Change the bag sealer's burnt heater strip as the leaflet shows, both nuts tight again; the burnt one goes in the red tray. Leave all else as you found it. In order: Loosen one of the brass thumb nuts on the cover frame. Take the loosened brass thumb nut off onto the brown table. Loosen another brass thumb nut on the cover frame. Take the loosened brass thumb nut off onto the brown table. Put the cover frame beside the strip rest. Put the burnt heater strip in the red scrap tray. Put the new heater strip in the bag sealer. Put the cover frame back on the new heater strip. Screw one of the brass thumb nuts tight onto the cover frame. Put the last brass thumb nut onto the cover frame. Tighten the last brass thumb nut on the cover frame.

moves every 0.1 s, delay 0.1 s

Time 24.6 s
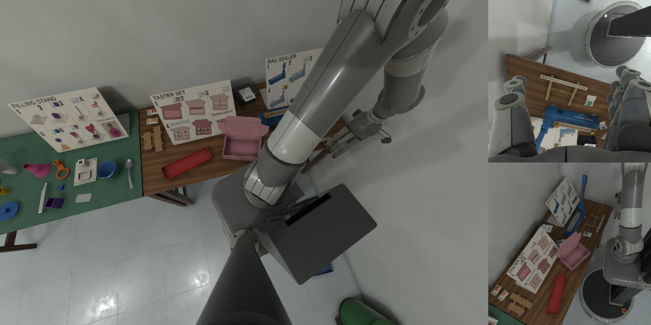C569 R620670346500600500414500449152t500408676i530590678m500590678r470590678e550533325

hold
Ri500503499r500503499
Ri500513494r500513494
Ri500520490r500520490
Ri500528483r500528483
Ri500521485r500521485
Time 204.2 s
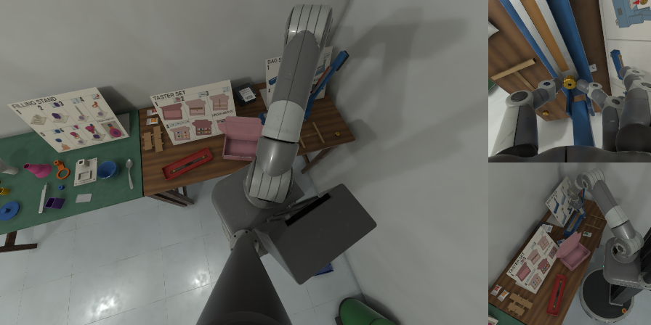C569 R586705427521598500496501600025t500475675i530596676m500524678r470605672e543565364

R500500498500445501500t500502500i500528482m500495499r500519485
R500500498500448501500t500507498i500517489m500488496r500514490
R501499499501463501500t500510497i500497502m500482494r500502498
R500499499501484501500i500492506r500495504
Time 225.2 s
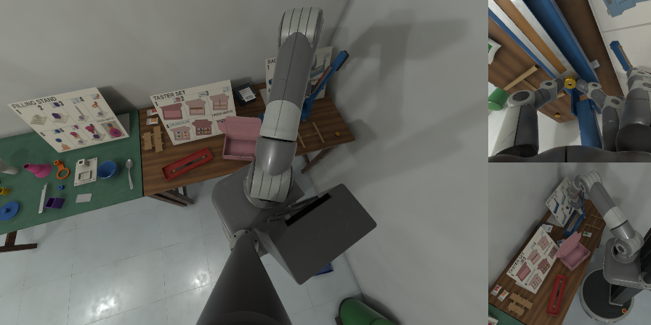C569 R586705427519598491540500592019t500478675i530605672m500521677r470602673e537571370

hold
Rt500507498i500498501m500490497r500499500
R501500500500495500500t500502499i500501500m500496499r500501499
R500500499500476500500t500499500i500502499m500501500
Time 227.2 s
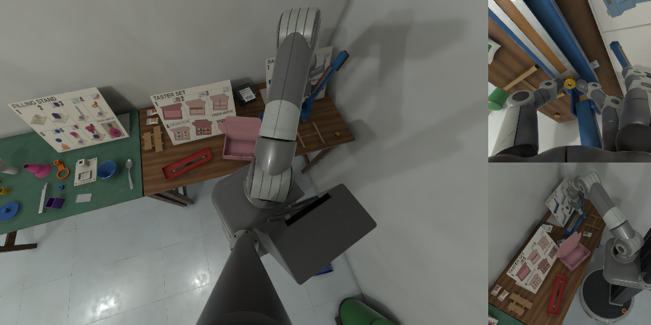C569 R586705427519598492538500592021t500477675i530601674m500521677r470606671e536571370

R500500499500456500500m500503500r500502498
R500500498500448500500r500505496
R500500497500447500500t500499500i500521484m500497500r500520484
R500500498500447500500t500502499i500520485r500520485
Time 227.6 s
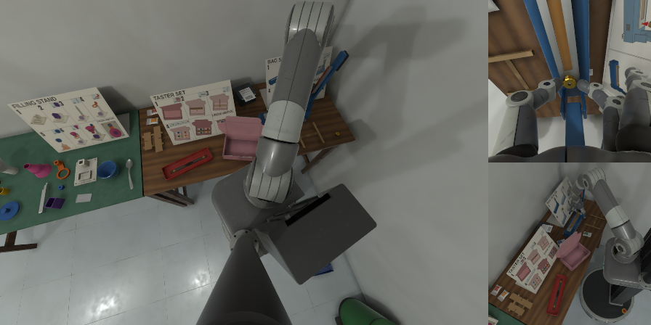C569 R586705427520598505474501596026t500475675i530604672m500524678r470605672e544563363

R500499499500451501500t500506498i500511492m500490497r500514489
R501499499500470501500t500510497i500494505m500485495r500502498
R501500499501495500500t500510497i500492506m500485494r500494505
R499501500500523500500t500510497i500492506m500484494r500492506
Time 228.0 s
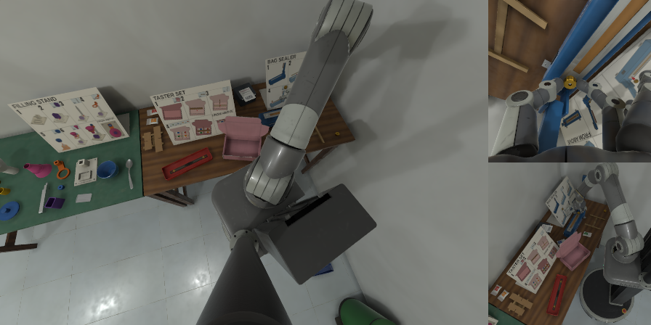C569 R586705427514598515425500566021t500478675i530616664m500522677r470619662e554561357

R499500501500544500500t500508498i500492505m500485495r500492506
R500500502500552500500t500509497i500492505m500484494r500493505e467511520
R500500502500554500500i500492505
R501500502500553500500i500492505r500501499
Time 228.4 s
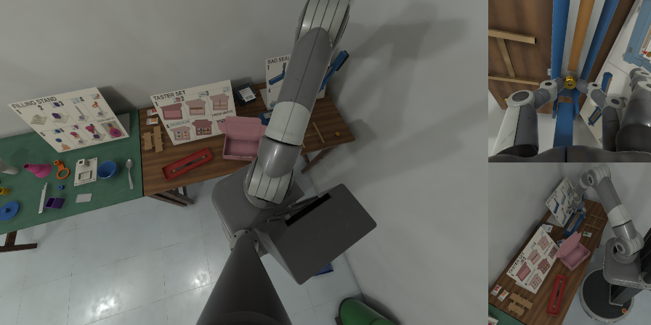C569 R586705427520598504482500598020t500478675i530607670m500521677r470607671e541566366

R501500502500549499500t500507498i500495503m500488496r500501499
R501500501500530499500t500502499i500501499m500496499r500501499
R501500500500505500500t500499500i500505497m500501500
R501500499500477500500t500498500m500502500
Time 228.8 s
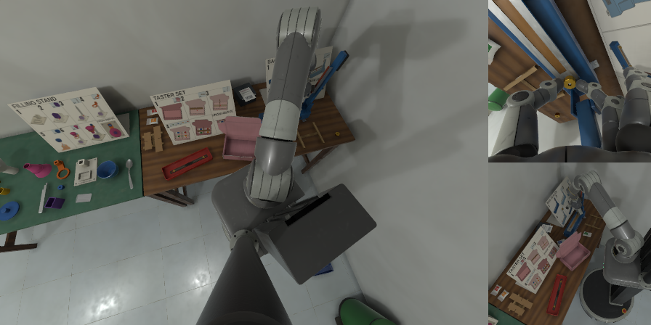C569 R586705427519598492538500592021t500477675i530602673m500521677r470602674e536571370

R500500498500456500500m500502500r500505497
R500500498500448500500
R500500498500447500500t500501501i500519486m500501501r500520485
R500500498500447500500t500503500i500517488m500495499r500519485
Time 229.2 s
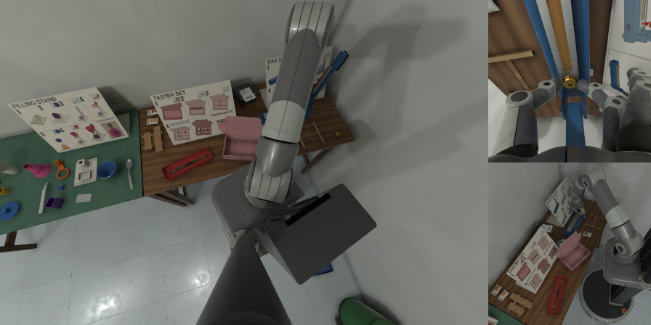C569 R586705427521598505474501596025t500475675i530607670m500524677r470606672e544563363

R500500498500451501500t500507498i500506495m500488496r500511491
R501499499500470501500t500511496i500494504m500482494r500501499
R501500499500494500500i500492506r500496503
R499500501500522500500i500492505m500483494r500496503
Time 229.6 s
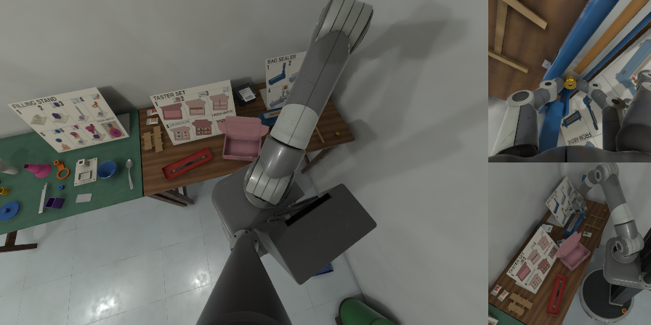C569 R586705427514598515425501566020t500478675i530615664m500522677r470613666e554561357

R499500501500545500500i500492505r500497502
R500500502500553500500i500492505
R500499502500554500500i500492505
R501499502500553499500i500492505r500501499
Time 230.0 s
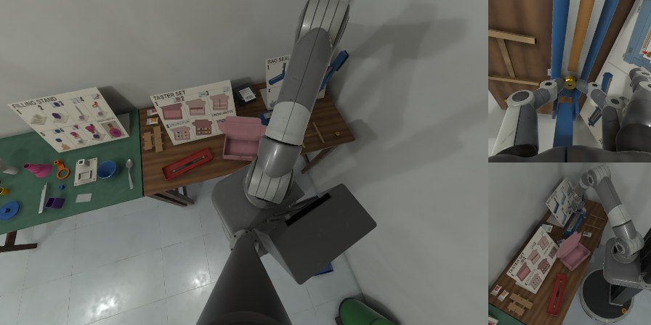C569 R586705427520598504482500598020t500478675i530606670m500521677r470606671e540566366

R501500502500549499500i500491504
R501499501500530499500
Ri500495502
R500500500500501500500
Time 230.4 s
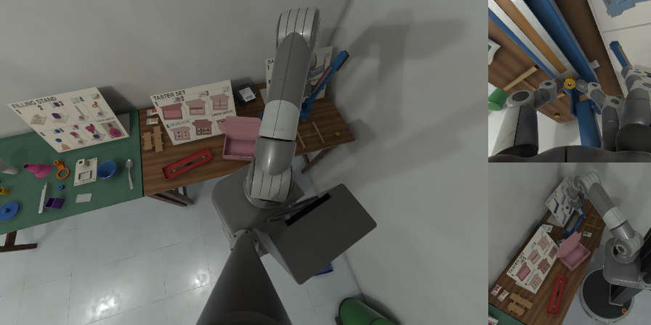C569 R586705427519598492538500592020t500477675i530597675m500521677r470603673e535571370

hold
Rt500508497m500489496r500504498
Rt500503499m500496499r500502499
R500499500500496500500t500499500i500501500m500501500r500499500
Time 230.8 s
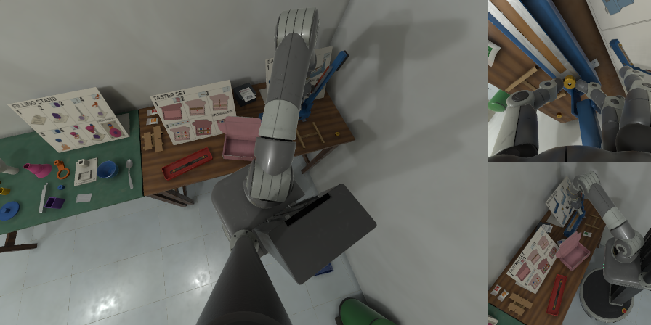C569 R586705427519598492539500592020t500477675i530595676m500521677r470603673e535571370

R500499499500477500500t500498500m500502500r500498501
R500500498500458500500t500498500m500502500e518482486
R500500498500451501500r500497502
R500500498500449501500t500501500i500528481m500499500r500518487
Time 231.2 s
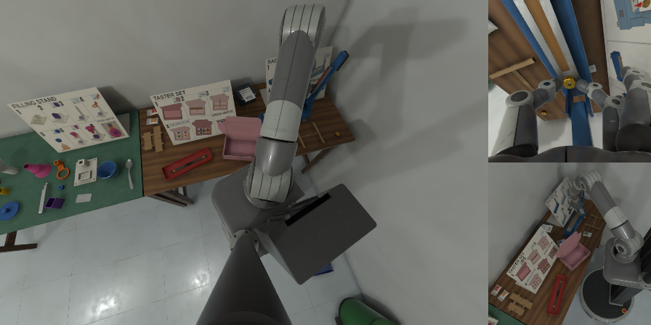C569 R586705427521598500495501600025t500475675i530596676m500523677r470603673e541565365

R500500498500448500500t500506499i500524485m500492498
R500499498500452500500t500510497i500511493m500485495r500512491
R500499498500472501500t500510496i500493505m500484494r500497502
R500500499501495501500t500510496i500492506m500484494r500492506
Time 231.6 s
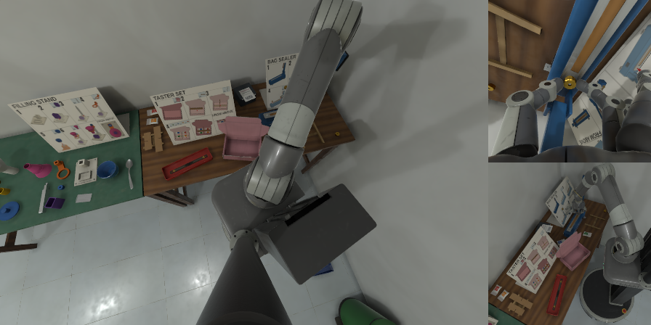C569 R586705427516598514429501571020t500477675i530616664m500521677r470617663e554561358

R500500500501522500500t500509497i500492505r500492505
R499500501500543500500i500492505r500492505
R499500502500551500500t500508498i500492505m500485495r500492505
R500499502500552500500t500509497i500492505m500484494r500492505
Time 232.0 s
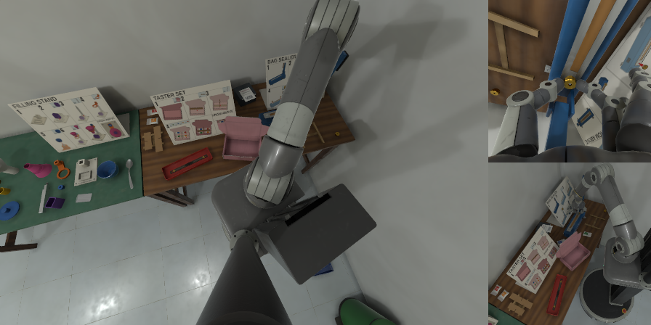C569 R586705427519598508464500593020t500478675i530605671m500521677r470607670e543564364

R501500502500552500500i500492504r500492504
R501500502500548499500t500507498i500496502m500488496r500497502
R501499501500528499500t500502499i500502499m500496499r500502499
R500500500500505500500t500499500i500505497m500501500r500505497
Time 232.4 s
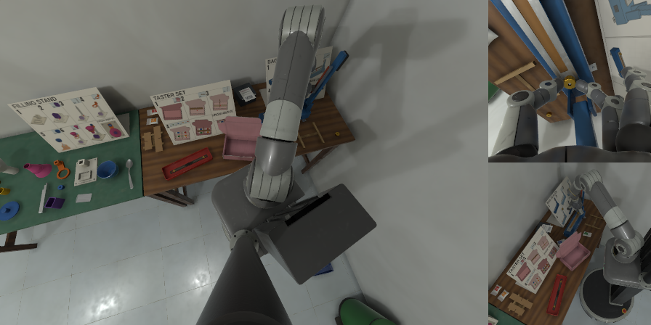C569 R586705427520598493536500593020t500477675i530598675m500521677r470600674e535571370

R501500499500479500500t500498500m500502500
R500500498500457500500m500502500
R500500498500449500500
R500500498500448500500t500499500i500522485r500520485
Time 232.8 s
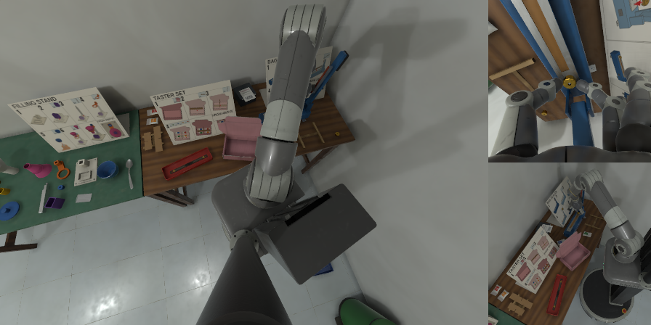C569 R586705427521598501496500600025t500475675i530603672m500523677r470604672e541565365

R500500498500448500500t500504499i500520487m500494498r500518487
R500499498500452501500t500508498i500508495m500487496r500507495
R500499498500471501500t500511497i500494505m500483495r500494505
R501500499500495500500m500485495r500492506
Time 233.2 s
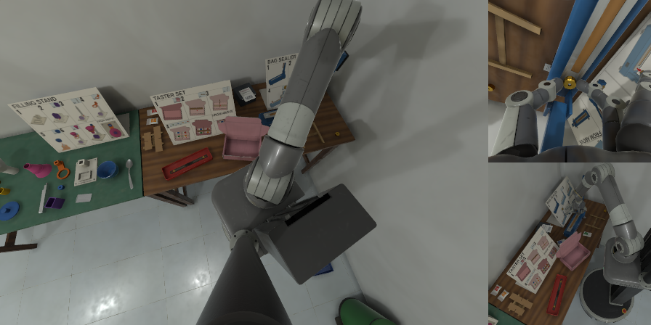C569 R586705427515598514429500571021t500477675i530619662m500522677r470619662e554561358

R500500501500522500500t500509497i500492506m500484494r500492505
R499500501500543500500r500492505
R499500501500551500500i500496503r500492505
R500500502500552500500r500492505
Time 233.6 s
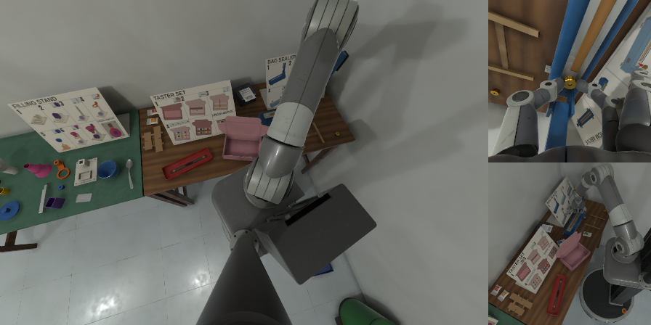C569 R586705427519598507464500593020t500478675i530610669m500521677r470608669e543564364

R501500502500552499500i500498501r500492505
R501500502500548499500r500491504
R501500501500529499500
R501500500500509500500i500497502m500484495r500495502
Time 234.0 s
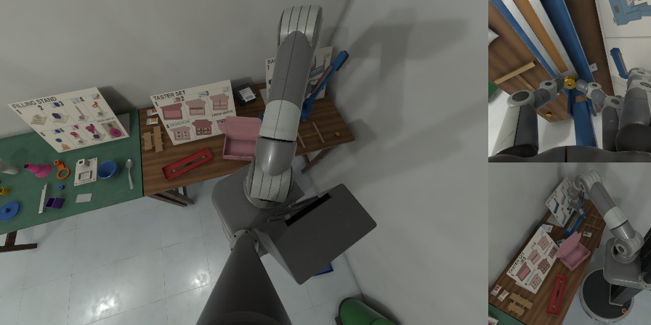C569 R586705427520598492536500593020t500477675i530607670m500521677r470597675e534571370

R501500500500501500500i500495503
hold
Rt500507498i500499500m500488496
Rt500503499i500502499m500496499
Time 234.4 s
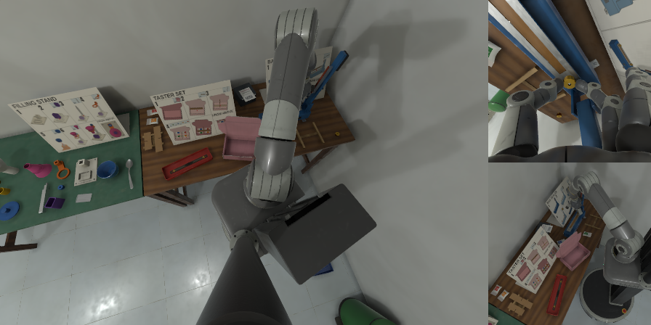C569 R586705428519598492539500592020t500477675i530603673m500520677r470594676e534572370

R501500499500496500500t500499500i500503498m500501500r500501500
R500500498500475500500t500498500m500502500
R500500498500454500500t500498500m500502500
R500500498500445501500
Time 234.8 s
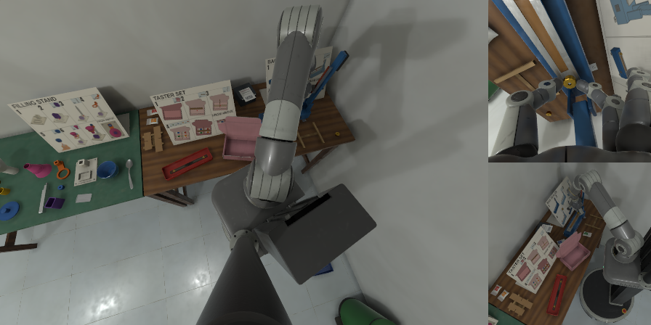C569 R586705427521598499502500600025t500475675i530606671m500523678r470596676e538567367

R500500498500444501500t500502499i500519486m500497499r500529481
R500500498500446500500t500510497i500514490m500485495r500524485
R500499498500449500500t500514495i500502498m500479492r500510494
R500499498500467501500t500514495i500494505m500477491r500492505
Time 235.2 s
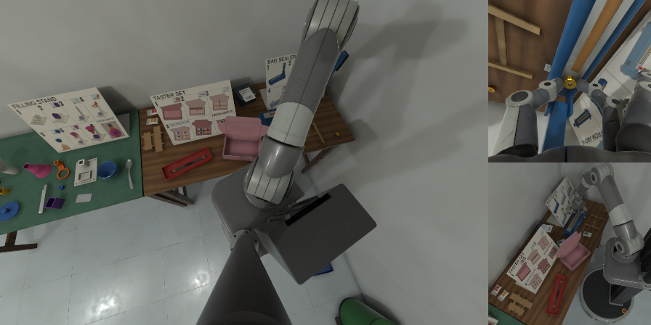C569 R586705427515598514427501568020t500478675i530618663m500521677r470617663e553561358

R501499499501489501500t500516494i500492506m500474489r500492506
R500500500501510500500t500516494i500492505m500473489r500492505
R499500500500526500500i500495503r500492505e481502510
R499500501500533500500r500492505
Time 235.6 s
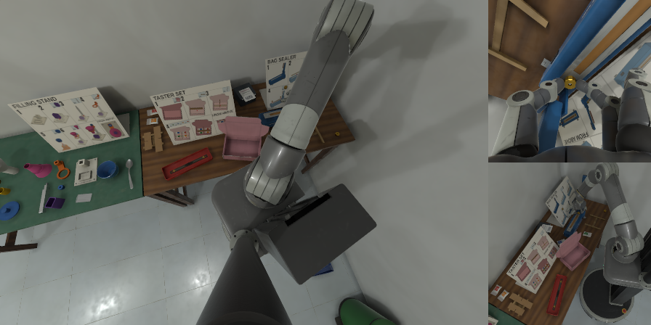C569 R586705427516598514433500574019t500479675i530604673m500521677r470606670e552561358

R499500501500533500500i500504497r500492505
R500500501500522500500
R500500500500509500500
hold
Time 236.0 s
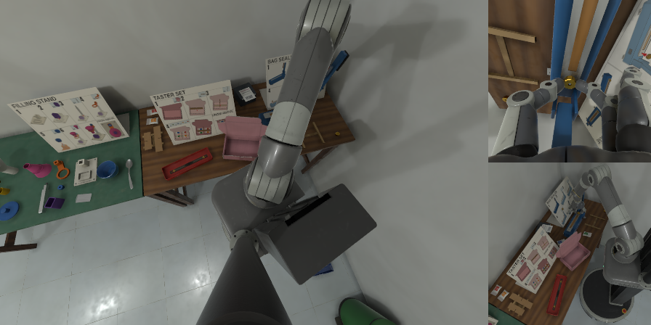C569 R586705427519598508461500592019t500478675i530602674m500520677r470599675e545563362

hold
R500501501500521500500
R500500501500539500500
R500500501500528499500
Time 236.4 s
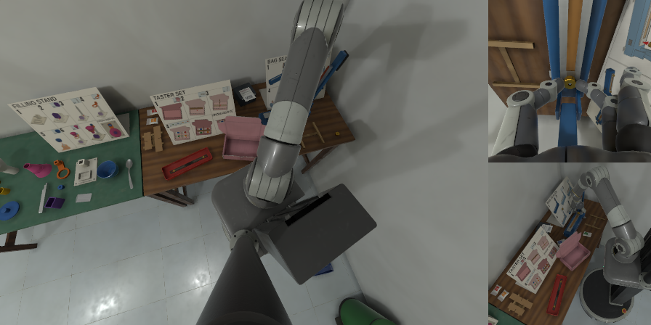C569 R586705427521598502489500599019t500478675i530602674m500521677r470598675e540565365

R500500501500510500500
R501500500500502500500
hold
hold
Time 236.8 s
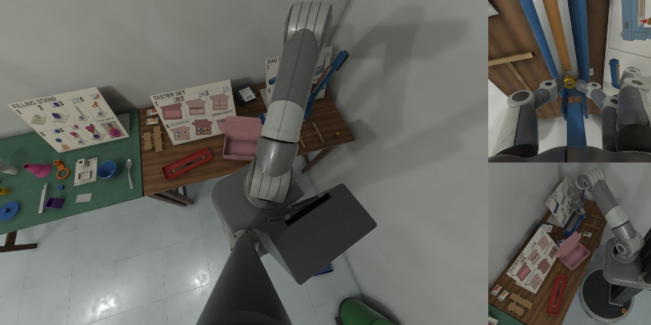C569 R586705427521598500498500600019t500478675i530602674m500520677r470598675e539566366

R500501500500522500500
R501501501500540500500
R498501501500528500500
R497500501500510500500
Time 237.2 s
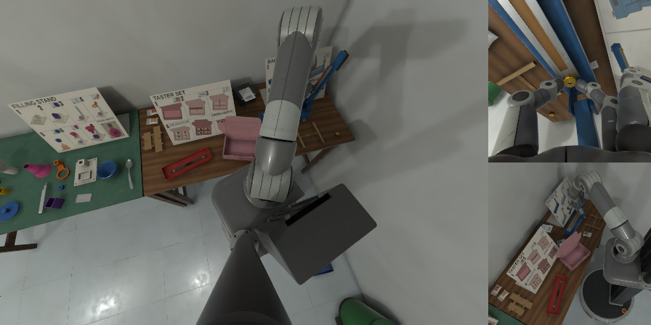C569 R587705427520598493534500594018t500478675i530602674m500520677r470598675e535570369

hold
R497501501
R499500500
hold
hold
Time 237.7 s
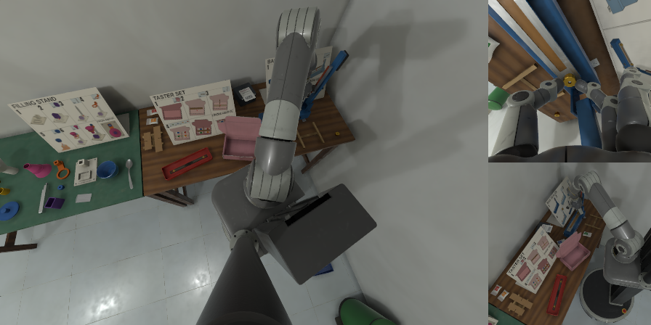C569 R587705427520598492536500593018t500478675i530602674m500519677r470598675e535571370

hold
R498500501t500514495i500506497m500479491
Rt500506498i500502499m500491497
Rt500499500i500499500m500501500
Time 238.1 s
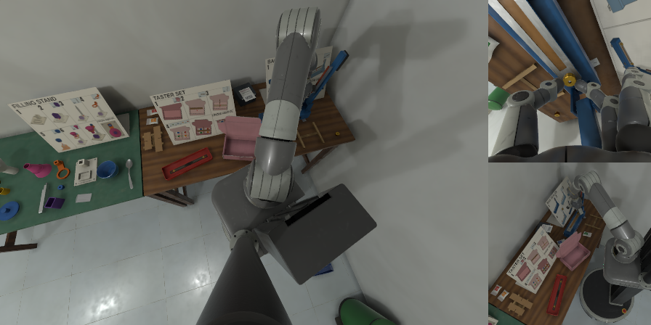C569 R587705427520598492536500593018t500478675i530605672m500520677r470598675e535571370

Rt500498500m500502500
Rt500497500i500498501m500502500
Rt500497500m500503500
Rt500495500i500510494m500505500r500511494
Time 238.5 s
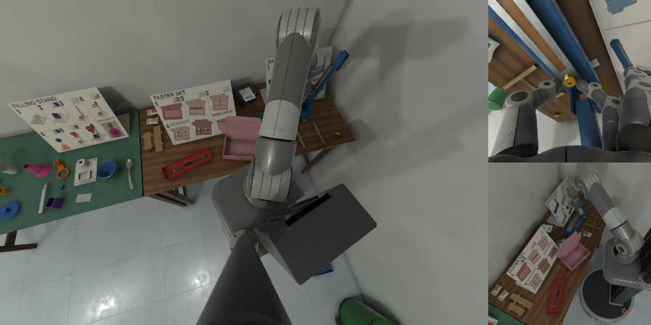C569 R587705427520598492536500593025t500475675i530602674m500523677r470598675e535571370

Ri500515490r500518488
Ri500512492r500518488
Ri500508494m500502501r500515489
Ri500506495r500510492
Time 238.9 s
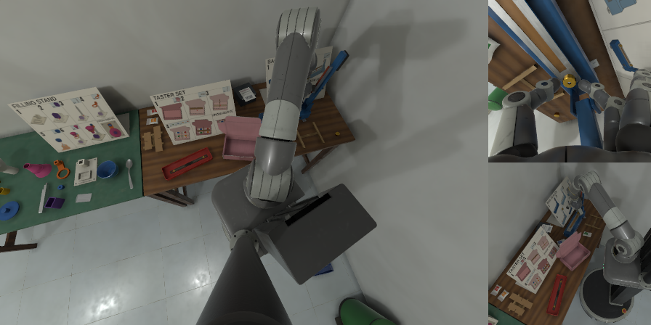C569 R587705427520598492536500593033t500471675i530616665m500527678r470618663e535571370

R499495500i500506495r500506495
R497490500t500498501i500505496m500502500r500503497
R497483500500498500500i500505496r500502498
R499476500500495501500i500504496
